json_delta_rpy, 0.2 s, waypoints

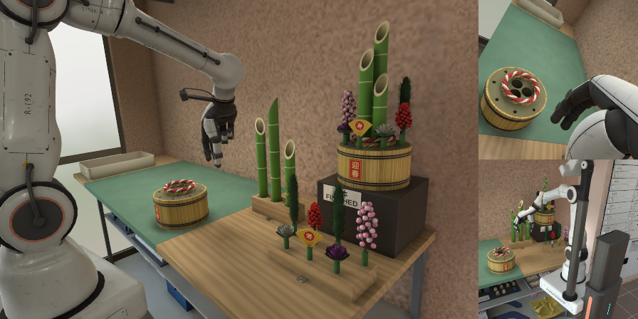R 567 38 258, 0 2 -100, 57 82 2, 64, tips 21 23 177, 33 108 178, 9 109 178, -14 57 94, -30 55 85. Base. Camera -79 -586 461, 76 61 -23, 61 -79 -7

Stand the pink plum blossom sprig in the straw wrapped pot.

{"arm": {"position": {"x": 0.1, "y": -55.6, "z": 6.3}, "rotation": {"roll": -0.7, "pitch": 0.2, "yaw": -8.0}, "grip": 0.45, "thumb": {"thumb_x": 0.0, "thumb_y": 3.0, "thumb_z": 0.0}, "index": {"index_x": 0.0, "index_y": -0.7, "index_z": 0.0}, "middle": {"middle_x": 0.0, "middle_y": -1.8, "middle_z": 0.1}, "ring": {"ring_x": 0.0, "ring_y": 0.0, "ring_z": 0.2}, "little": {"little_x": 0.6, "little_y": 0.2, "little_z": -0.6}}}
